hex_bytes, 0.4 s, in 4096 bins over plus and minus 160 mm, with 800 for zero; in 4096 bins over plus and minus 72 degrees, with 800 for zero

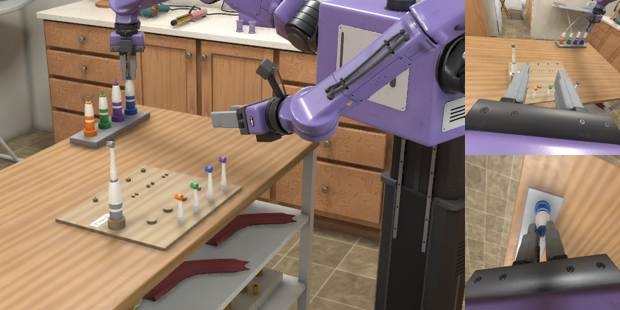R -299 602 2117, -1 100 0, 100 1 3, 15. L -8 460 1338, -71 25 66, 69 1 73, 42. Base. Camera 742, 0 37 93, 100 0 0

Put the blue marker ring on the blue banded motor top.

8057FA7F0800800800B308008008008008008008C8800800800
